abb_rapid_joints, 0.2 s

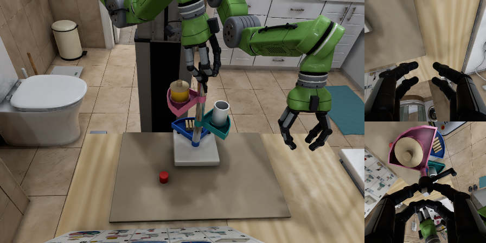R joints -34 -14 78 67 70 -145 -52, 432 105 1151, 14 34 -93, -88 48 4, 25, tips 18 -19 147, 18 22 147, -18 6 142, -18 -5 142. L joints 16 -2 54 66 41 -121 -79, 582 340 1048, 33 9 -94, 21 96 17, 29, tips 18 23 147, 18 -22 146, -18 -22 147, -18 23 147. Torso joints 836. Base. Camera 985 -21 1497, -72 9 -68, 6 100 7
T_ROB_R: MoveAbsJ [-34.5,-14.4,77.6,67.0,70.0,-144.6,-52.4], vmax, fine, tool0;
T_ROB_R: g_MoveTo 24.7;
T_ROB_R: Set_thumb [18.4,-18.8,146.6];
T_ROB_R: Set_index [18.4,21.9,147.1];
T_ROB_R: Set_middle [-18.4,5.7,141.8];
T_ROB_R: Set_ring [-18.4,-5.3,141.8];
T_ROB_L: MoveAbsJ [15.9,-2.4,53.6,66.2,41.4,-120.6,-78.5], vmax, fine, tool0;
T_ROB_L: g_MoveTo 28.7;
T_ROB_L: Set_thumb [18.1,22.6,146.7];
T_ROB_L: Set_index [18.4,-22.2,146.2];
T_ROB_L: Set_middle [-18.4,-22.2,146.9];
T_ROB_L: Set_ring [-18.4,22.5,146.9];
Set_torso [835.8];
Set_base [0.0,0.0,0.0];

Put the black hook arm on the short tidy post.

T_ROB_R: MoveAbsJ [-34.4,-14.5,77.0,67.6,69.5,-144.0,-52.9], vmax, fine, tool0;
T_ROB_R: g_MoveTo 10.1;
T_ROB_R: Set_thumb [18.4,1.1,138.1];
T_ROB_R: Set_index [18.4,-8.5,134.2];
T_ROB_R: Set_middle [-18.4,-6.6,135.5];
T_ROB_R: Set_ring [-18.4,7.6,134.7];
T_ROB_L: g_MoveTo 29.1;
T_ROB_L: Set_thumb [18.1,22.5,146.7];
T_ROB_L: Set_index [18.4,-22.1,146.3];
T_ROB_L: Set_ring [-18.4,22.6,146.8];
Set_base [0.1,0.0,0.0];
